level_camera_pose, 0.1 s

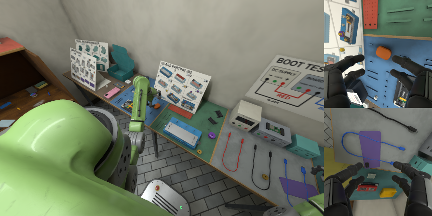R 701 570 47, 27 96 10, 22 -16 96, 69, tips 18 -42 144, 18 43 145, -18 42 145, -18 -42 145. L -54 592 579, 24 90 37, -49 44 -75, 59, tips 18 37 138, 18 -37 138, -18 -38 138, -18 38 138. Base. Camera 691, 0 76 65, 100 0 0
R675643262527596510522484596069t500500500i500500500m500500500r500500500 L487648395524590537451544425059t500500500i500500500m500500500r500500500 B500500500

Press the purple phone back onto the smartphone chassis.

R675651261514599505524491597068 Li500500499
